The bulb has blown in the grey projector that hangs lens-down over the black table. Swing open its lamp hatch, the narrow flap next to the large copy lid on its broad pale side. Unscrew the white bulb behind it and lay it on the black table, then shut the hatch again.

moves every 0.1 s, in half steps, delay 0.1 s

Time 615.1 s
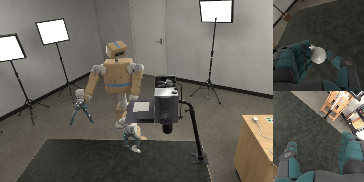C528 R350754591506574433415469458157t500404681i543593684m514593684r486593684l457593684e336757700 L464831577533570436406533488049t500539679i543464683m514464683r486464683l457464683e468770697

L551582550497508501500
L557578552499506502500
L556570549500506500500
L535554530
L513536513
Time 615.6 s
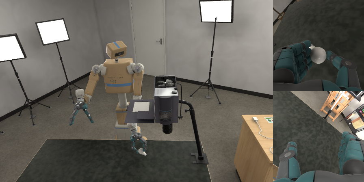C528 R350754591506574433415469458157t500404681i543593684m514593684r486593684l457593684e336757700 L477854589528569433406533494049t500539679i543464683m514464683r486464683l457464683e477777709

L502512501
hold
hold
hold
L499510504
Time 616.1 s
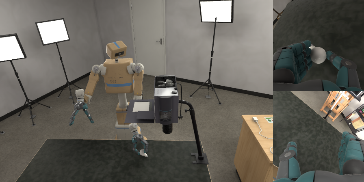C528 R350754591506574433415469458157t500404681i543593684m514593684r486593684l457593684e336757700 L479860590528569433406533494049t500539679i543464683m514464683r486464683l457464683e478777708

L501522503
L502522501
L502516501
L501512506
L501506506
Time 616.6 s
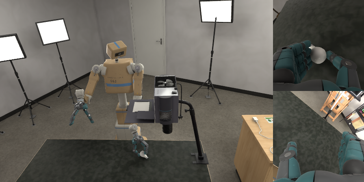C528 R350754591506574433415469458157t500404681i543593684m514593684r486593684l457593684e336757700 L479865590528569433406533494049t500539679i543464683m514464683r486464683l457464683e477775703

L501504506
L502502504
hold
hold
hold
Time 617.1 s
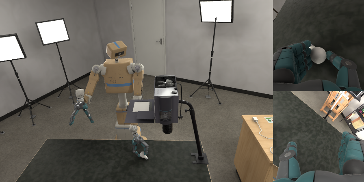C528 R350754591506574433415469458157t500404681i543593684m514593684r486593684l457593684e336757700 L479868590528569433406533494049t500539679i543464683m514464683r486464683l457464683e477774701

L502498504
L502500504
L502500504
hold
hold
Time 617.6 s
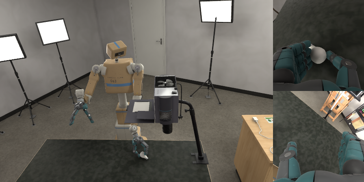C528 R350754591506574433415469458157t500404681i543593684m514593684r486593684l457593684e336757700 L479868590528569433406533494049t500539679i543464683m514464683r486464683l457464683e476773700

Lt500492499i500504499m500505499r500505499l500504499
Lt500499500i500499500m500499500r500499500l500499500
Lt500501500
Lt500502500i500498500m500498500r500498500l500498500
Lt500503500i500498500m500498500r500498500l500498500
Lt500504500i500498500m500498500r500498500l500498500
Lt500512501i500492500m500491500r500491500l500492500
